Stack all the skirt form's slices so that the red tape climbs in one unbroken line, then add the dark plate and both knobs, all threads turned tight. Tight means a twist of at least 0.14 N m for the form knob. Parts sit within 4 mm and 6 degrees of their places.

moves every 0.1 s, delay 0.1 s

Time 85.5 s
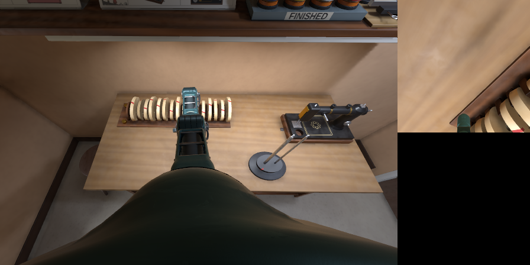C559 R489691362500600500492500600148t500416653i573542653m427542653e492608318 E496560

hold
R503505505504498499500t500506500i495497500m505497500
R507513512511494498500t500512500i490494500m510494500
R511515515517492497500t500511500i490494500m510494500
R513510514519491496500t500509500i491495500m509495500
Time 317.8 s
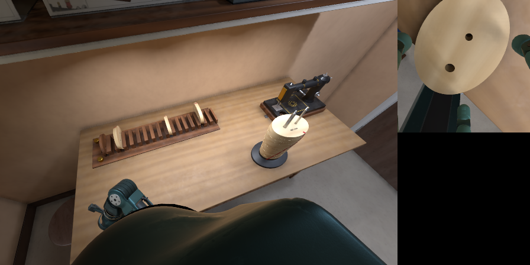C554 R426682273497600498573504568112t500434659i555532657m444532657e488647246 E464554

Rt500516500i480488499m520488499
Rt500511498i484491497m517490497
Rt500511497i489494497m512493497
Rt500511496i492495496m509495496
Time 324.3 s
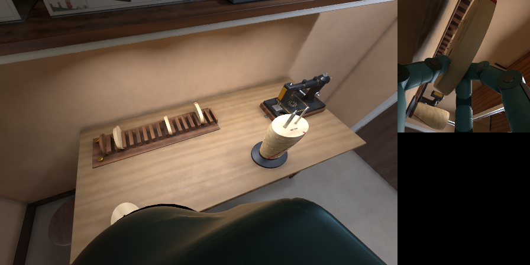C554 R430683259503504600504400504009t500475653i505503651m494503647e481647236 E464554

R522460550499516517500t500534480i470479470m520486482
R528460554498518518500i470479470m520486483
R531463555497518519500i471479470m520485483
R532467556497517520500i471478470m520485483
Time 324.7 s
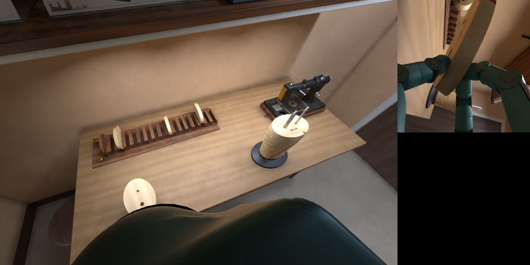C554 R440668279525511596530405504009t500475653i505503651m494503647e492647243 E464554

R533471558498515521500i471478470m520485483
R534474560499513523500i471478470m520485483
R535475559500512524500i471478470m519485483
R537476556503511524500i471478470m519485483
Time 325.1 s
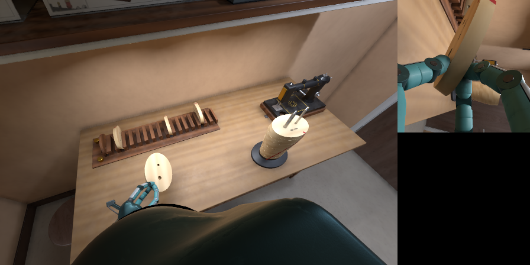C554 R455656304540527588559419498009t500475653i505503651m494503647e503647242 E464554

R539476553507511524500i471478470m519485483
R542475550509511525500t500535479i471478470m519485483
R545474546511511525500i472478470m519485483
R550474541513512526500i472477470m518485484
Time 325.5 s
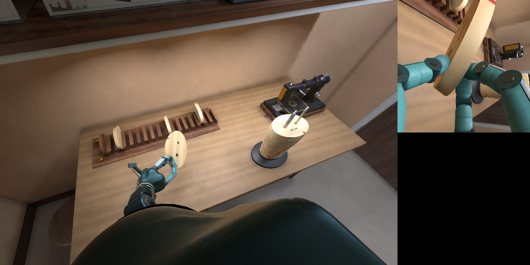C554 R472646326543535583582446480008t500475653i505503651m494503647e503646233 E464554

R554474537515512526500i472477470m518485484
R556475531516512527500i472477470m518485484
R556476526517512527500i472477470m518485484
R556476522518511527500i472477471m518485485
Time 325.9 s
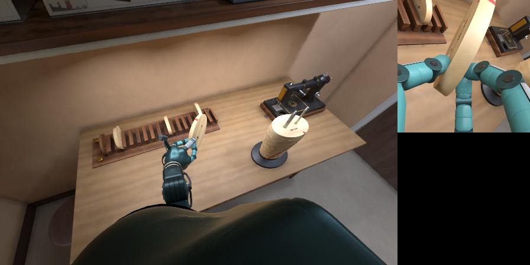C554 R495636340545535582589486458008t500475653i505503651m494503647e494646229 E464554

R555476519518510527500i472477471m517485485
R555475514519509527500i472477471m517485485
R556474511520508526500i472477471m517485486
R558473508521508525500i473477471m517485486
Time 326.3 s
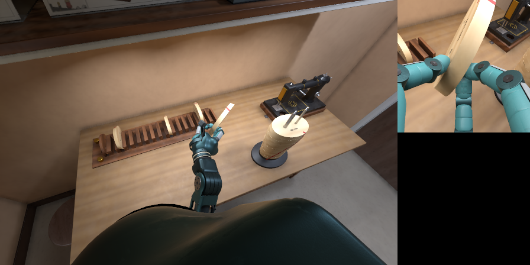C554 R518625348543531585579533448008t500475653i505503651m494503647e489647235 E464554

R560472505522508524500i473476471m522487481
R561473501522507524500i473476471
R563474498523506524500i473476471
R564475497523505524500i473476472
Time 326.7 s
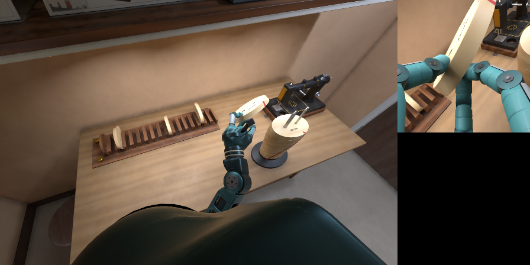C554 R544613350542520589554573458008t500475653i505503651m494503647e493647245 E464554

R564475496522504524500i473476472
R563477495522503524500i473476472m522487481
R562478494522501524500i474476472m522487481
R553482494519500520500i474476472m522487481
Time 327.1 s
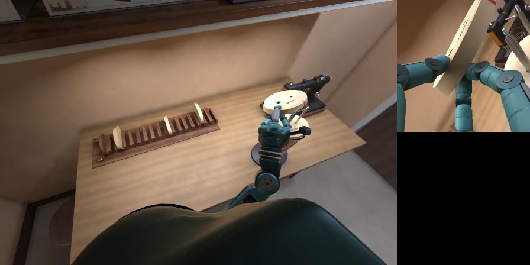C554 R572603348542506591521596484008t500475653i505503651m494503647e504646254 E464554

R541486495515500516500i474476473m522486481
R522492497508500509500i474476473m522486481
R506496499503500503500i474476473
Ri474476473m522486480
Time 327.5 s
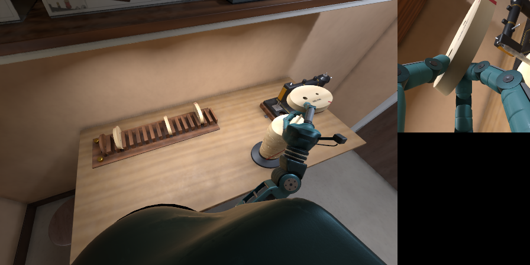C554 R587598346541498591502600501008t500475653i505503651m494503647e513643259 E464554

R498499500i475476473m522486480
Ri475476473m522486480
Ri475476474m522486480
R499503500500501500500i475476474m522486480
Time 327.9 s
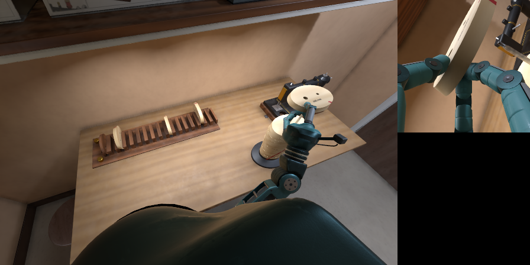C554 R587598346541498591502600501008t500475653i505503651m494503647e514643259 E464554

R498511501501502500500i475476474m522485480
R497517501501503499500i475476475m522485480
R497519501501504499500i476476475m522485480
R498518500501504500500i476476475m522485480
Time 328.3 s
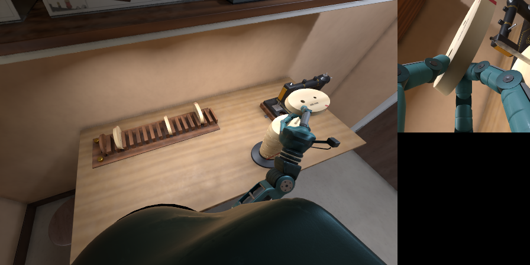C554 R586603347544497590502600502008t500475653i505503651m494503647e511644258 E464554

R499515500i476476475m522485480
R500511500i476476475m522485479
R500511500i476476475m522485479
R500513500i476477475m521485479
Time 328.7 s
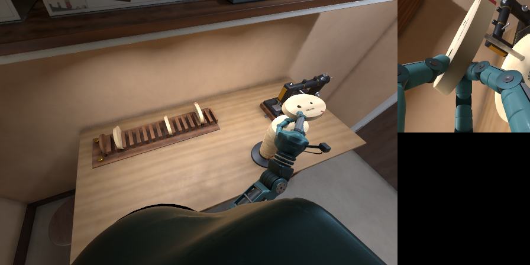C554 R586609347547497588502600503008t500475653i505503651m494503647e509645257 E464554

R500516500i477477475m521485479
R499519500i477477476m521484479
R499524500i477477476m521484479
R499525500i477477476m521484479
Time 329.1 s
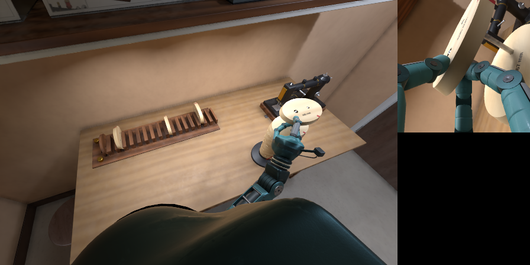C554 R586616347547496588502600503008t500475652i505503651m494503647e508645256 E464554

R499514499t500535478i477477476m521484479
Ri477477476m521484479
Ri478477477m521484479
Ri478477477m521484479
R499500499499500500500t500523489i485485487m514489488
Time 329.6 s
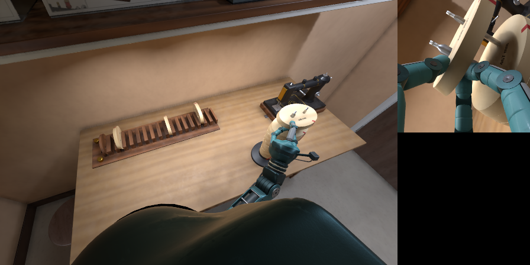C554 R586622347546497588502600503008t500475652i505503651m494503647e507645255 E464554

R499503499498500500500t500504498i497497498m503498498
R499507499497500501500t500499500i501500500m499500500
R499508499496500502500t500499500i501501500m499501500
R499506499495499503500t500499500i501501500m498501500
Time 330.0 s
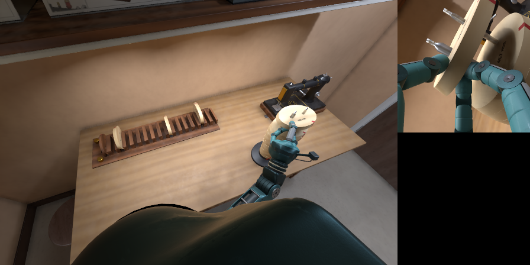C554 R586624347546500589501600500011t500473653i506504652m494504647e507645255 E464554

R499505499493499504500t500499499i502501499m498501500
R500504499492500505500t500495499i508505499m490506502
R500503499491501505500i515509500m486508504
R500502499490500505500t500497500i515509501m488507504
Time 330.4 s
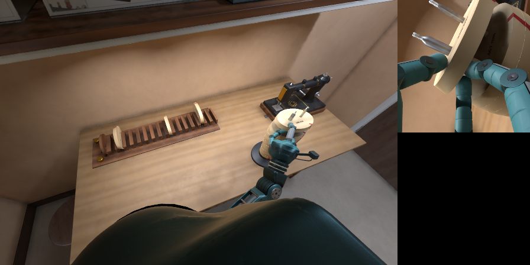C554 R585626346545511588495599490018t500470652i509505651m490506648e506645254 E464554

R499501499489500506500t500501500i509505501
R500500499489500506500t500503501m497502502
R499499500488500507500t500504500
R499498499488500507500t500505500
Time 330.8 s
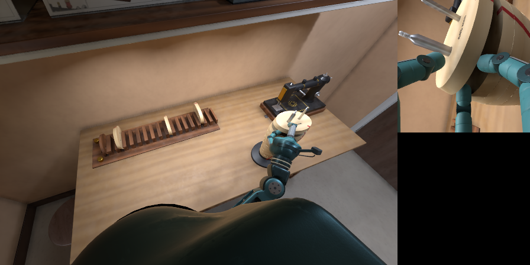C554 R585627346544528585488596475038t500468652i522513652m478512652e506645254 E464554

R498499496489500506500m499500500
R497500493490500506500
R497500492490500506500
R497501493492500505500
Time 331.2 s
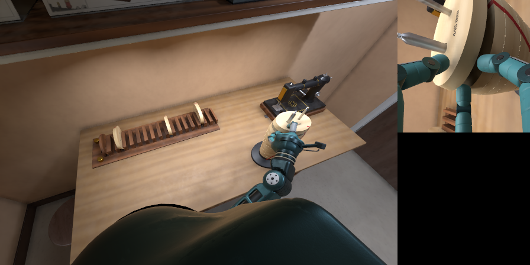C554 R584627344541545579480589460036t500473652i522513652m477513653e509645256 E464554

R498507496495501503500
R500511499
R501512502
R501509503
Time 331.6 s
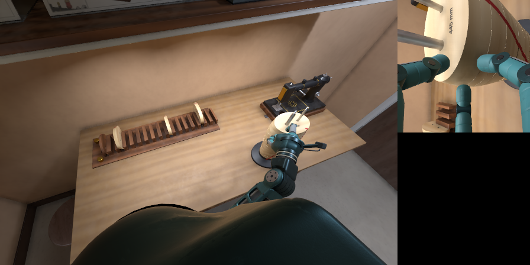C554 R584630342539553575475585453036t500473652i522513652m477513652e509645256 E464554

R500505502
hold
hold
R494493491500499499500
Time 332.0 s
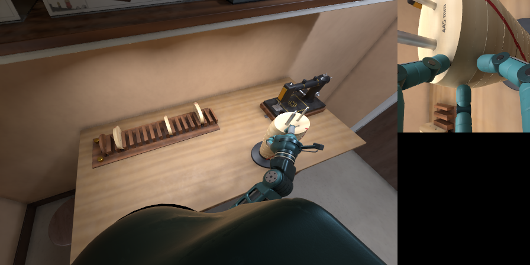C554 R584632343539553575475585453036t500473652i522513652m477513652e509645256 E464554

R486486483498498496500
R478489487494496488500
R472495497490493480500
R469499505488491475500
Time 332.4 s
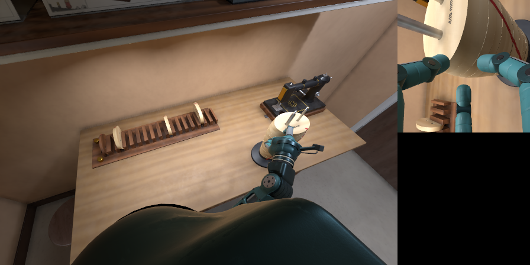C554 R579629339541553574483585449036t500473652i522513652m477513652e505646253 E464554

R469501509487490472500
R471503512487489471500
R473505515487489471500
R476508519488488471500
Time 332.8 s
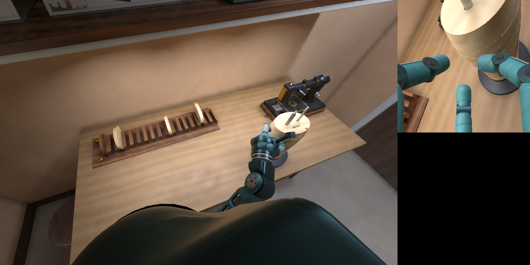C554 R566629341551548571523572435036t500473652i522513652m477513652e499647250 E464554

R477512523488487471500
R478514526488487471500
R479516527488487471500
R480517527488487471500
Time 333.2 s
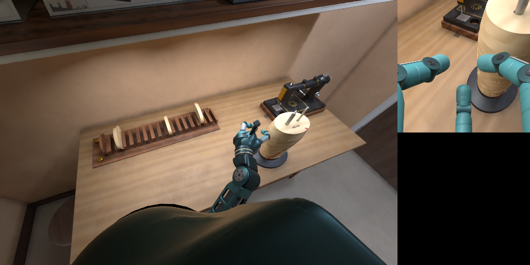C554 R556633351557537573561542432036t500473652i522513652m477513652e497647250 E464554

R479518527488487471500
R479518525489486471500
R479517523490485471500
R479517521491485471500
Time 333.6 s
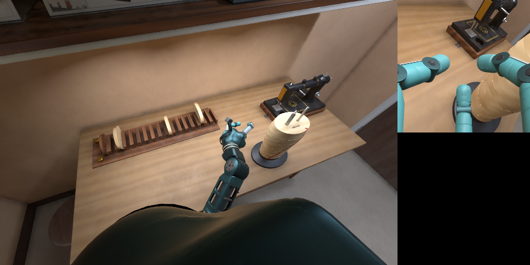C554 R547640362556525579582499442036t500473652i522513652m477513652e497647253 E464554

R479516520492485471500
R480515518492484471500
R481514517492484472500
R482514516493484472500
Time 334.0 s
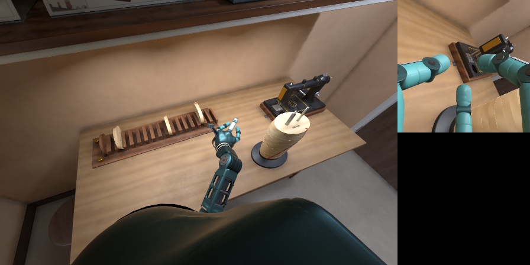C554 R538647371545513588583457464036t500473652i522513652m477513652e498646256 E464554

R482514516493484471500
R482515517493483471500
R483515518493483472500
R483516518493482473500
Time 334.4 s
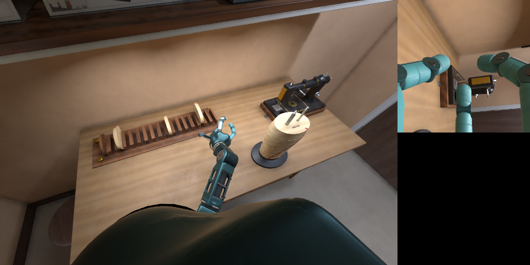C554 R530653379527507596562423488036t500473652i522513652m477513652e499645261 E464554

R483516519492482473500
R483517519492482473500
R483517520492481473500
R483516519493481473500
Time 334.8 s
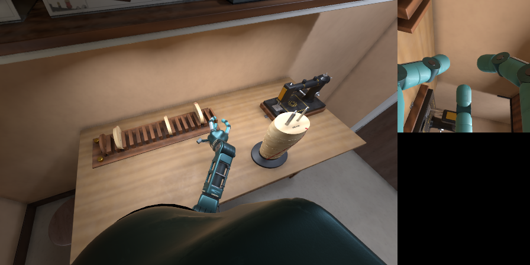C554 R522660387504510599527404509036t500473652i522513652m477513652e501643269 E464554

R483515519493481473500
R483515517493481473500
R484513516493481473500
R485512515493481474500
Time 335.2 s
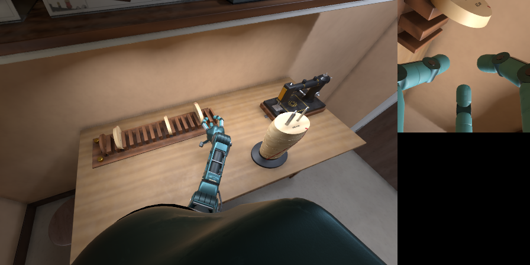C554 R514668395483523596483403520036t500473652i522513652m477513652e502639280 E464554

R486511513493482475500
R488509510495485479500
R492506506496489485500
R496502503498494492500
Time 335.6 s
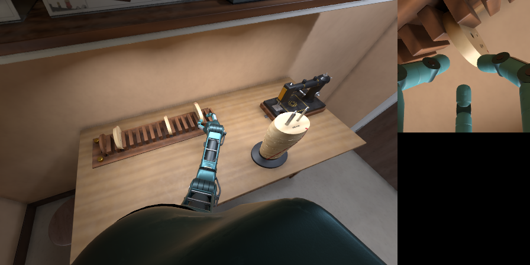C554 R508673400470540587445418518036t500473652i522513652m477513652e501634288 E464554

R499500501
hold
hold
R498505507501500500500
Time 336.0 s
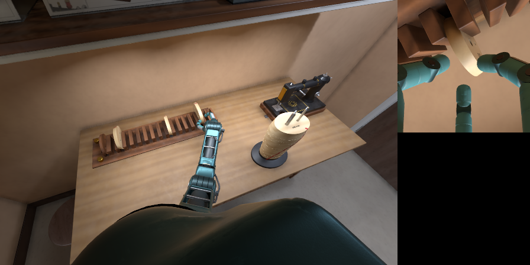C554 R507674401468543584438423516036t500473652i522513652m477513652e501633290 E464554

R495509514502500499500
R494509515
R495507513
R496506512
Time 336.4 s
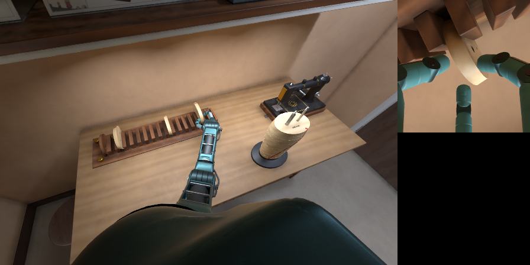C554 R505677406468542585438423515036t500473652i522513652m477513652e501630294 E464554

R497504510
R498502506
hold
hold
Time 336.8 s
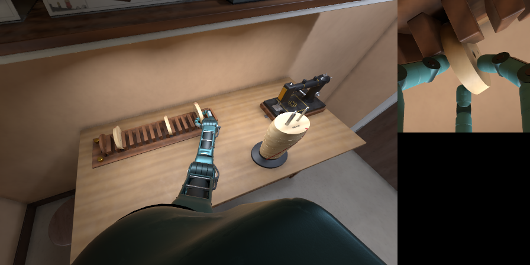C554 R504678409469542585438423515036t500473652i522513652m477513652e500626299 E464554

hold
Rt500504500i496498500m504498500
hold
Rt500504500m504498500
Rt500504500i496498500m504497500
R501500500500499501500t500504500i499499500m504497500
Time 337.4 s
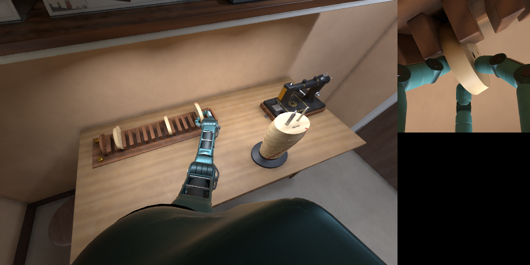C554 R504678409469542585438423515029t500477652i520511652m480511652e500626299 E464554

Rt500504500i501500500m505497500
Rt500499500m505497500
Rm505497499
R501500500499499501500m505497499
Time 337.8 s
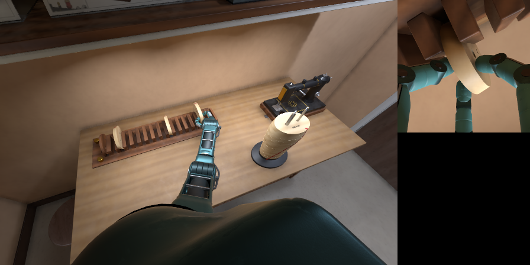C554 R504678409467542585438423515024t500481652i521512653m484509653e501626300 E464554

R501500501499498502500m506497499
R502500501499498502500m501499499
R502500501499498502500t500512495i484491492m514492491
R502500501499498502500t500523488i470483481m527485479
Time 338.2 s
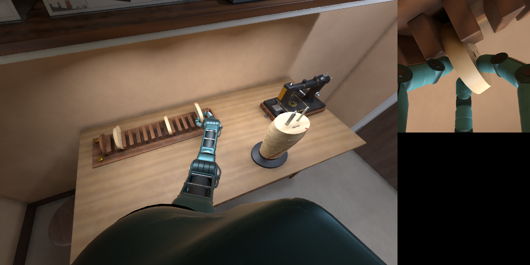C554 R504679410465542584440421514024t500478652i522512653m488507653e502624301 E464554

R502500501500498502500t500529482i462478471m535480469
Rt500520487m532482471
Rt500514490m529483473
R500500500499500500500t500513491
